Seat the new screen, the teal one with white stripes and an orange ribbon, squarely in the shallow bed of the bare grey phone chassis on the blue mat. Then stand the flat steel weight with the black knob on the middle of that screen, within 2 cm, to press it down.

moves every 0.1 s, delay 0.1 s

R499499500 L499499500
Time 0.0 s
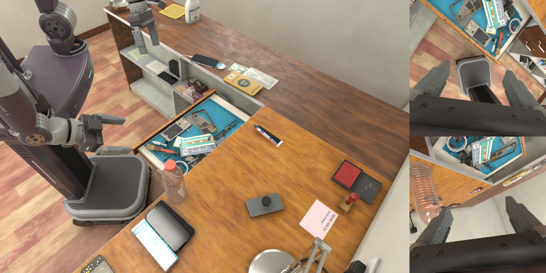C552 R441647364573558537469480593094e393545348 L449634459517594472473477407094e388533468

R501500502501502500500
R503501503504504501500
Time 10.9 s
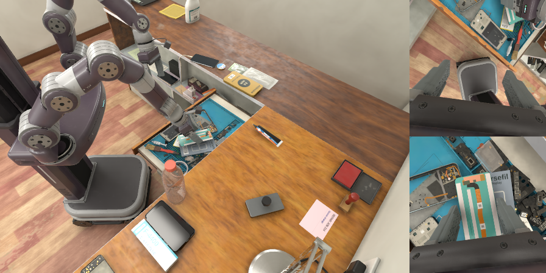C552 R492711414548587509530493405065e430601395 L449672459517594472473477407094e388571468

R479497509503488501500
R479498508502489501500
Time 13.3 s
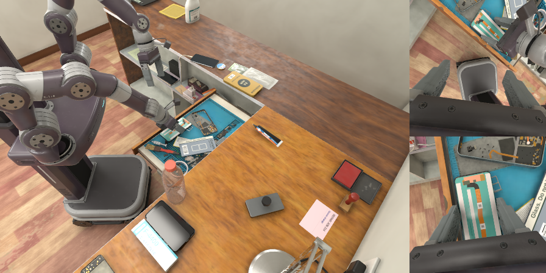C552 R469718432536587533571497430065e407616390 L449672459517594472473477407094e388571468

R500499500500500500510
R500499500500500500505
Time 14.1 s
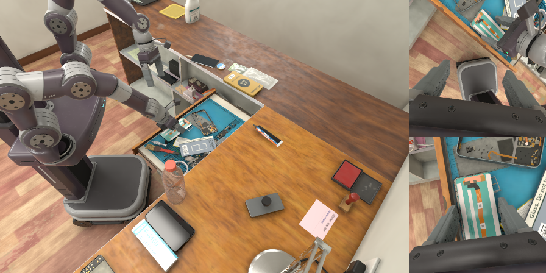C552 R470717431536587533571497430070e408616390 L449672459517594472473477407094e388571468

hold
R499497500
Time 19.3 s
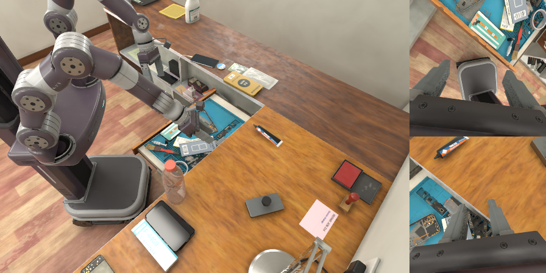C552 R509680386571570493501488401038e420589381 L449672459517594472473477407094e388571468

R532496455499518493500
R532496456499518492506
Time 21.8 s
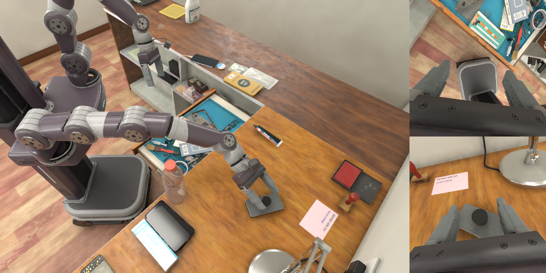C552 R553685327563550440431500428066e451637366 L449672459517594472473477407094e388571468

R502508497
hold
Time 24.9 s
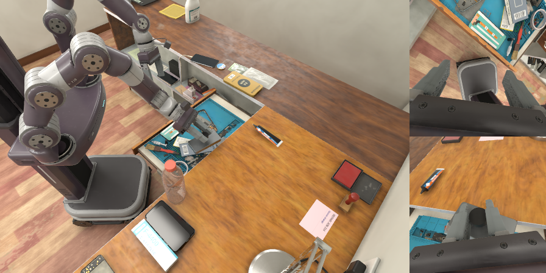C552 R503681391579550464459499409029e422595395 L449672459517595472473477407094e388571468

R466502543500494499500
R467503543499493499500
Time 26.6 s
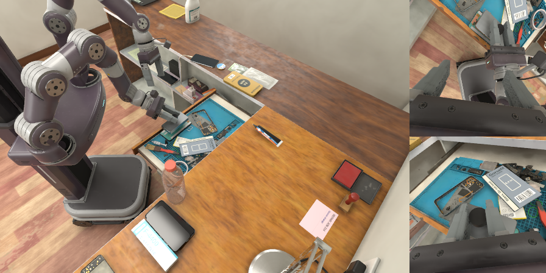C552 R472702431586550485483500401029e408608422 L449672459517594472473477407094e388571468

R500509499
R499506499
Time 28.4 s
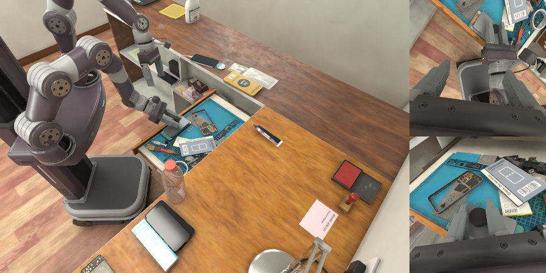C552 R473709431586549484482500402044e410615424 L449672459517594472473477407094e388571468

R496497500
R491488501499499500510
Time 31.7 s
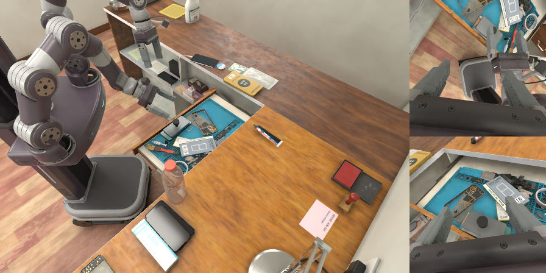C552 R466687432586549484483499402094e400596417 L449654467517594472473477407094e379568467

hold
hold
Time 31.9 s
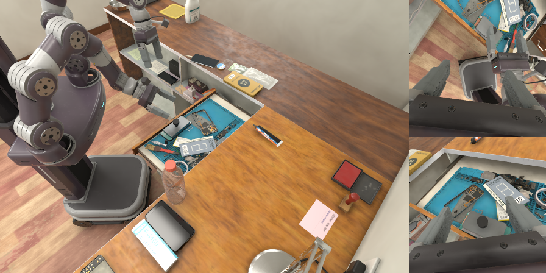C552 R466687432586549484483499402094e400596417 L449654467517594472473477407094e379568467

hold
hold
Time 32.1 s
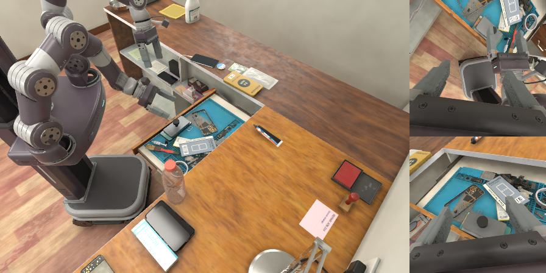C552 R466687432586549484483499402094e400596417 L449654467517594472473477407094e379568467

done
